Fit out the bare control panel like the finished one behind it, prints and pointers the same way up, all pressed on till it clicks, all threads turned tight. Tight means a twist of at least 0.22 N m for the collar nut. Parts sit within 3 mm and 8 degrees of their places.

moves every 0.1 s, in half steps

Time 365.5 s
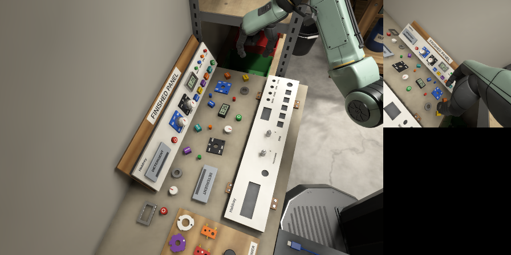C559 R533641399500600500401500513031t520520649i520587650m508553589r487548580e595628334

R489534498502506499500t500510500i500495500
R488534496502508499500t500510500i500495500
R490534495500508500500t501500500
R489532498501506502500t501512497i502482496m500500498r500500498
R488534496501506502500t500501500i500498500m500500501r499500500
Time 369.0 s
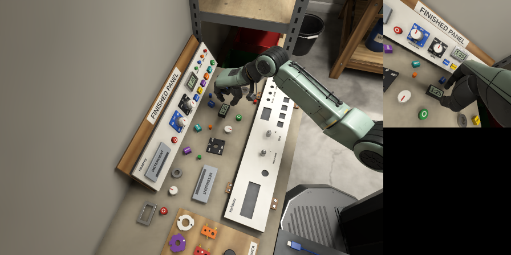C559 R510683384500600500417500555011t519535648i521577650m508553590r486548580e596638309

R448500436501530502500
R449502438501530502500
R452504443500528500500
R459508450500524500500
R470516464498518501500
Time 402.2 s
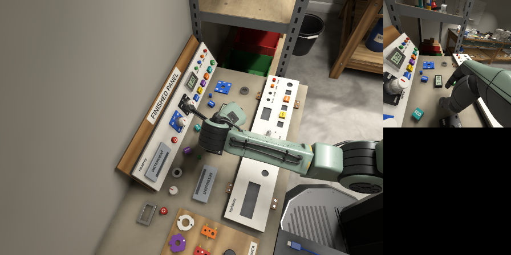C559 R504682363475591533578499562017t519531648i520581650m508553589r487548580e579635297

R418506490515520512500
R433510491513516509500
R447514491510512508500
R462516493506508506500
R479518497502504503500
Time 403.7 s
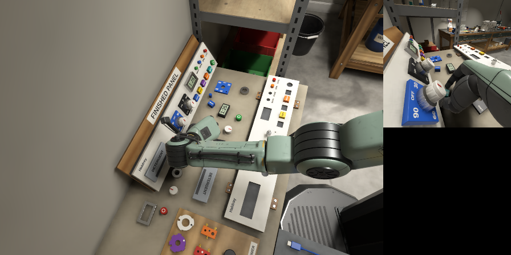C559 R483693364475584548588500547016t519532648i520580650m508553589r487548580e551617300

Rt500508500
Rt500509500i501494500
Rt500503500i500494500
Rt500499500i500499500
Rt500502499i500496498m500500499r500500499
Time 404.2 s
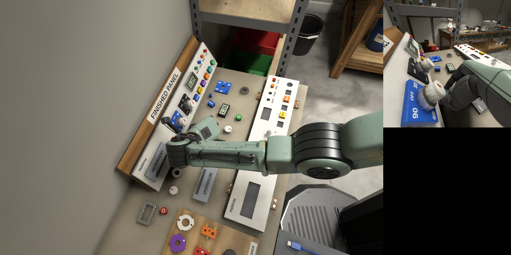C559 R484693364474584548588500547007t519537649i521574651m508553589r487548580e551617300

Rt501508498i501493498m500500496r500500497
Rt501510497i501491497r500500496
R499496498m500500496
R501490494t501510497i502491497m500500496r500500497
R505480490m500500496r500500497
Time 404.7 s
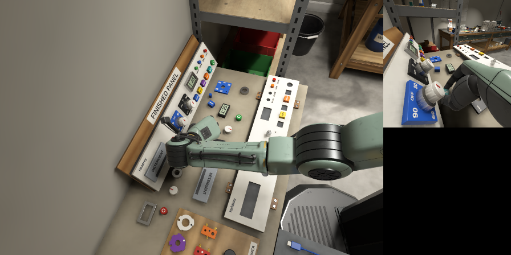C559 R484691363474584548588500547005t519539648i521573650m508553583r487549575e552618300

R509474487m500500496r500500497
R510474494500494500500t501509498m500500496r500501497
R512480504500488500500m500500496r500501497
R520488513500482500500
R528494518500474500500m500501497r500501497
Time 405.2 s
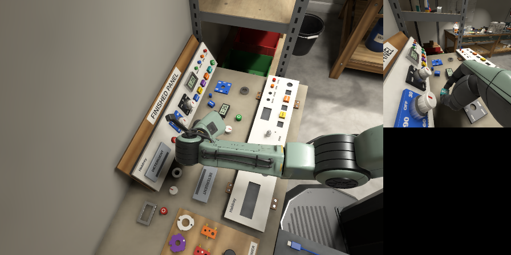C559 R488686363469584544582500557005t519539648i522573650m508553578r487550570e563626298

R536496522501466502500
R542496525501460502500
R546498528503456501500r500501498
R548500531503452501500
R546502532501450502500
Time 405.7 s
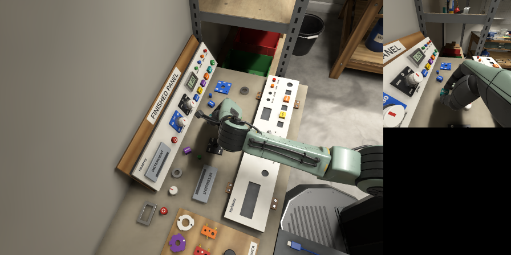C559 R499685370454584528552500586006t519539648i522573650m508554576r487551567e590639295

R544502529501454502500
R542500528501458502500
R538500526500460500500
R532500525502464499500
R528500522503468501500
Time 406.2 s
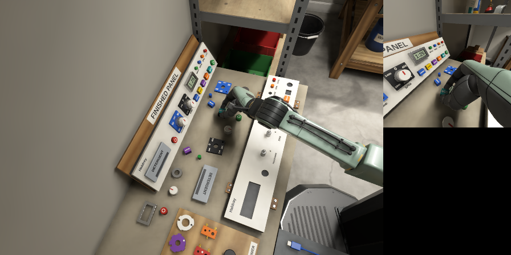C559 R509685376447584508515500599006t519539648i522573650m508554576r487551567e608643292

R529502520501470502500
R526500519500472500500
R526500519500474500500
R523500518500474500500
R523500518500474500500
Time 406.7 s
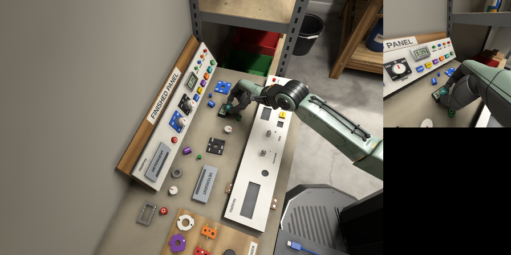C559 R516686381446584493488501599006t519539648i522573650m508554576r487551567e612643291

R523500518500474500500
R523500518500472500500
R523500518500472500500
R526502519502470499500
R528504522502468499500
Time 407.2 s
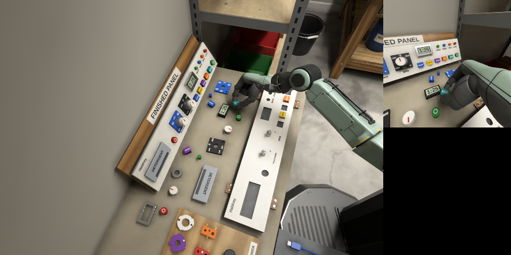C559 R523686386450584479461500592006t519539648i522573650m508554576r487551567e611642296

R528506522500466500500
R527508521500468500500
R523514518500472500500t502510498i500491498
R515520512500480500500
R509522506499488498500
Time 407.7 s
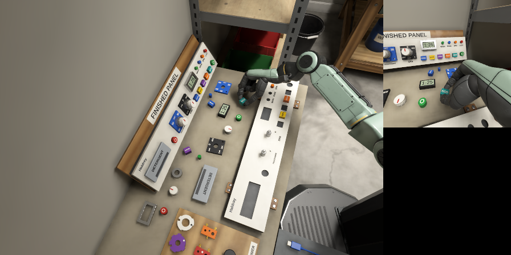C559 R529690390456584467439500580005t520540648i521574650m508554576r487551567e609640307

R506518501
R501510502
R500510500
R499508498
R499506498
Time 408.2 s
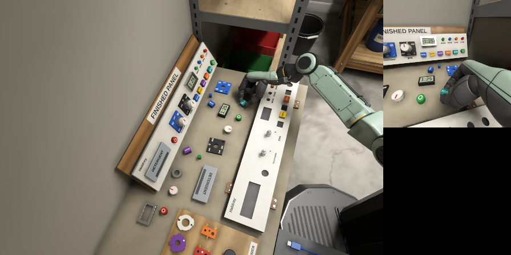C559 R530692390457584466439500579005t520540649i521574650m508554576r487551567e608640309

hold
hold
Rt501508497i501491497
Rt501504499i501496499
Rt500499500i500501500
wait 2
Rt500499500i500501500
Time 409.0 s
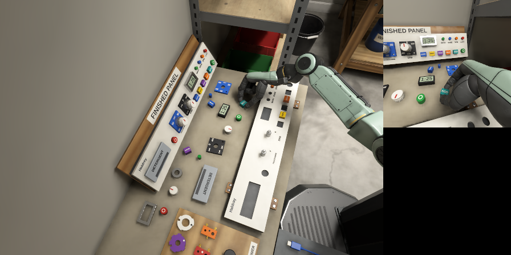C559 R529693390457584466439500579008t520538649i521575650m508554576r487551567e608640309

Rt500498500i499502500
Rt500495500i499505500
Rt500496500i499503500m500500501r500499501
Rt500498500m500498505r500498506
Rm500499509r500497508
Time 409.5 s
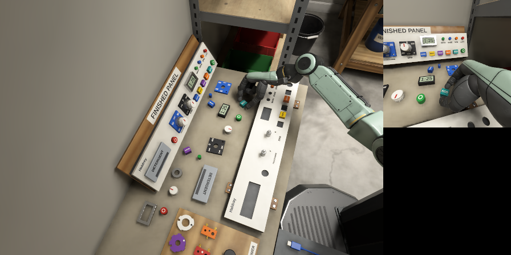C559 R529693390457584466439500579013t520534649i520579651m508553579r487549571e608640309

Rm500499505r500498508
Rm500500503r500500506
R500498500m500500503r500500504
R500496500r500500503
R500492500
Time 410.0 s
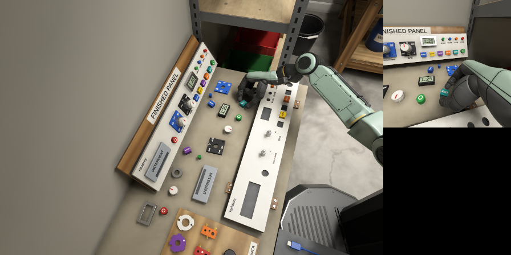C559 R529692390457584466439500579013t520534649i520579651m509552585r487548579e608640309

R500488500m499500503
R499478498503500498500t500498500i500501499
R499468498507500493500m500500503
R496468498513500483500i500501500
R494478494521498473500
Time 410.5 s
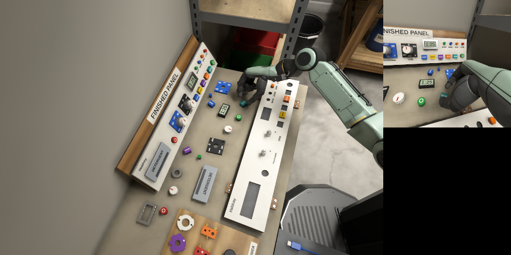C559 R529686390466590473439500579016t519532649i520581650m508552589r487548579e608641307

R491488494526498467500
R491494494527498464500
R491498494526500467500
R491500494524500471500
R494506494517498478500
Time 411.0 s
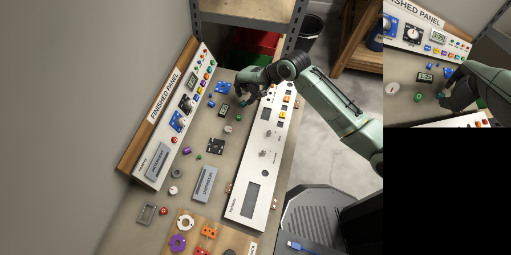C559 R529685389493600495438500579016t520532649i520581650m508552589r487548579e605641303

R496510498510498486500
R500512500505500492500
R500512500
hold
R500502500
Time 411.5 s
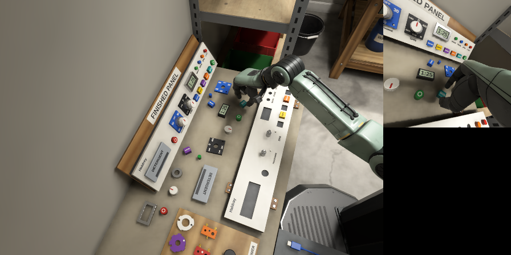C559 R528688389500600500438500578016t520532649i520581650m508552589r487548579e604641302

hold
hold
R500512500
R500524500
R502522499
R500514500
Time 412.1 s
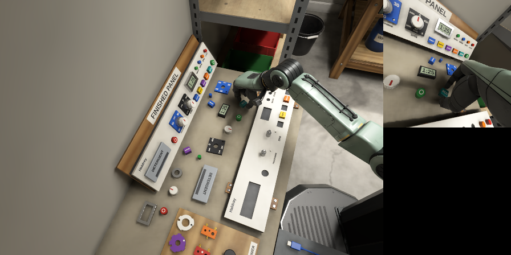C559 R529692389500600499438500578016t520532649i520581650m508552589r487548579e605641302

hold
hold
hold
Rt500504500i500496500
Rt500505500i501494500
Rt500505500i501494500
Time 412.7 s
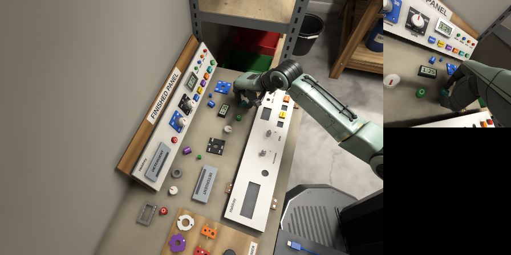C559 R528692389500600499438500578011t520535649i521578650m508552589r487548579e605641302

Rt500504500i501494500
Rt500504500i500495500
Rt500499500i500498500
Rt500503499i500495499
Rt500508498i501492497m500500497r500500497
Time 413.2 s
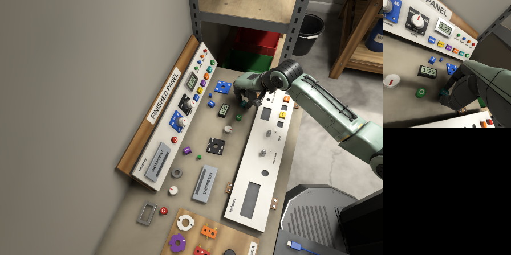C559 R528692389500600500438500578007t520537649i521573651m508552589r487548579e605641302

Rt501511497i502490497m500499496r500500496
hold
R500498500t501512497i501490497m500500496r500500496
R500494500t501511497m500500496
R502480499502498499500m500500496r500500497
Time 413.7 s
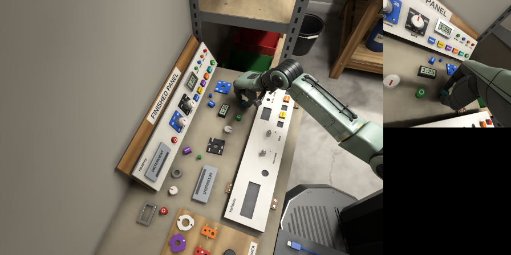C559 R528692389500600500438500578005t519538648i521572650m508552583r487548574e605641302

R507460500m500500496r500501497
R528448503500492500500
R558448509498480501500m500500496r500501497
R580460511498472501500
R591478513500470500500m500501498r500501498
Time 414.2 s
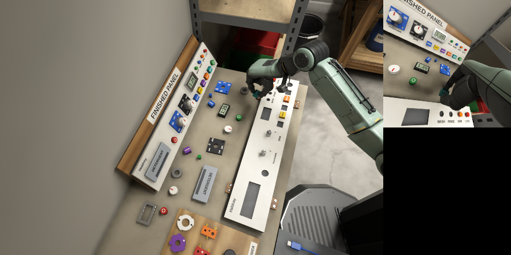C559 R542679391499600500426499567005t519538648i521572650m509552577r487550569e608642301

R594492514499468498500
R597500515499468498500m500502499r500502499
R594504514499468498500
R588508513499470498500
R569514511499478498500
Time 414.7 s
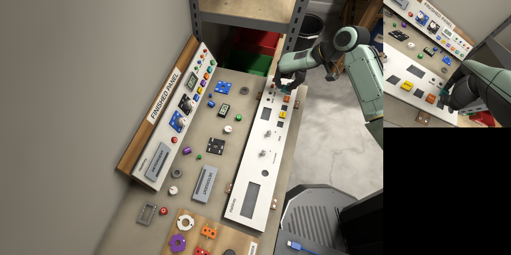C559 R567680395499600501410499543006t519538648i521572650m509554576r487552568e614642304

R543522508499486498500
R521522503499492498500
R507514500
R502508499
hold
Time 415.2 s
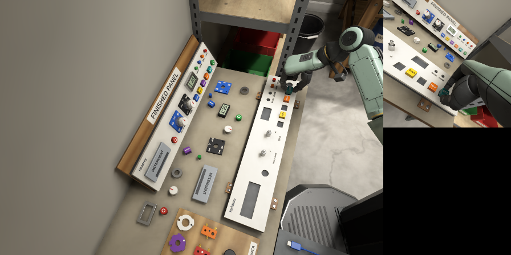C559 R572684396500600500407500538006t519538648i521572650m509554576r487552568e615641305

hold
hold
R498500501498502501500
R498500501499504503500
R499500503499504503500
R500502500
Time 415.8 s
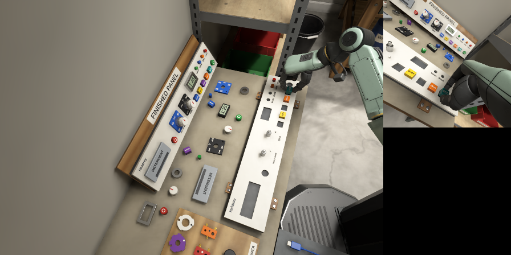C559 R571684396499600500408499540006t519538648i521572650m509554576r487552568e615641305

R500504500
R500504500
R500504500
R500506500
R500506500t502510498r500500499
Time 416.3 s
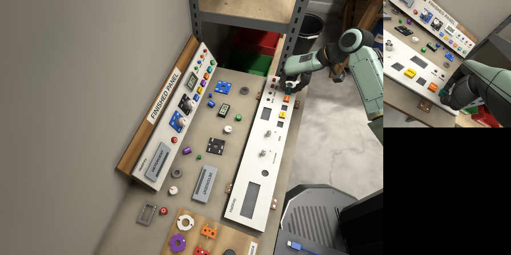C559 R571685396498600499408499540006t519538648i521572650m509554576r487552568e615641305

R500504500
hold
hold
hold
Rt501505499i501495499
Rt500500499i500499500
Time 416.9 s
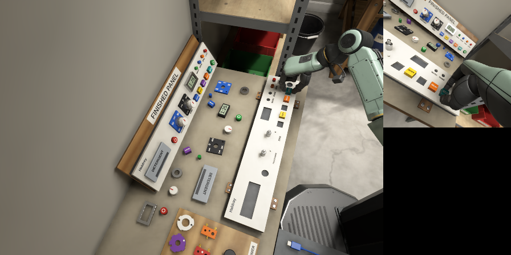C559 R571686396498600499408499540007t520538649i521573651m509554576r487552567e615641305

Rt500499500i500501500
hold
Rt500499500i500501499
Ri500501500
Rt500495500i499505500m500500501r500500501
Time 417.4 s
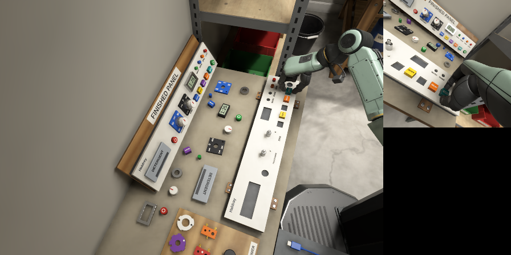C559 R571686396498600499408499540010t519536649i521574650m509554576r487552567e615641305

Rt500496500m500501504r500498506
Rt500498500m500498508r500497508
Rt500501500m499499505r500497508
Rm499499507r500499506
Rm499500506r500500504
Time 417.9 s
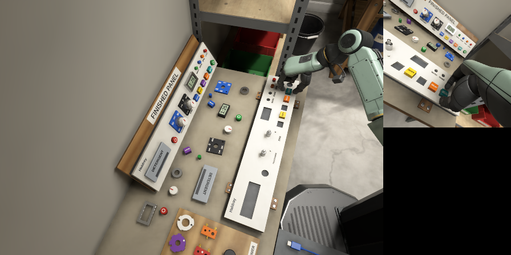C559 R571686396498600499408499540014t519533649i520579650m508552585r487548577e615641305

R500498500m500500506r500500503
R500496500
R500492500r500500501
R500490500
R490486499502496499500t500498500i500502500
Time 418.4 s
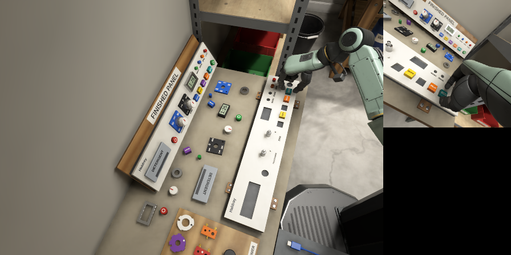C559 R571684396499600500408499540014t519533649i520579650m508553589r487548580e615641305

R473484498502488499500
R446486496503476498500
R417492493505462497500
R398498491508452497500
R389500492509448499500
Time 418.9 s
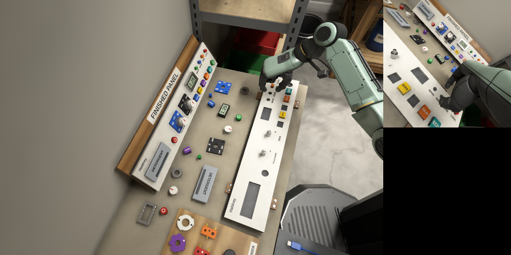C559 R551681395501600505400500508016t519531649i520581650m508553590r487548580e609639313

R386500492510446501500
R386500492511446502500
R389500492509446504500
R389500492508446505500
R391500493508448505500
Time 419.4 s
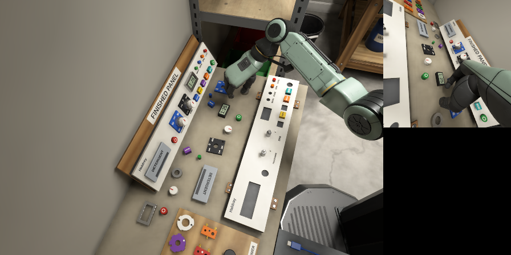C559 R519682393495599513410501457016t519531649i520581650m508553590r487548580e593631328

R399504493509452506500
R410506493507456507500
R427510494504464507500
R446514496503474505500
R467520500502484503500
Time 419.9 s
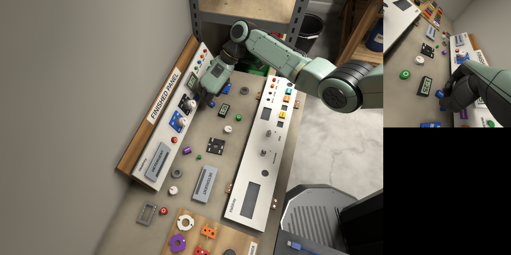C559 R498685391486598514430500429016t519531649i520581650m508553590r487548580e577617340

R486520500501492502500
R497514499
R500508500
hold
hold
